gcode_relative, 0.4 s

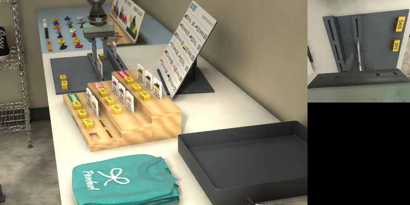R 620 83 100, 0 0 -100, -100 -1 0, 27. Base. Camera 402 -1795 612, 20 91 -35, 97 -23 -2

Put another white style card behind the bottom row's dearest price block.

G91 G1 X-0.5 Y-0.3 Z-27.1
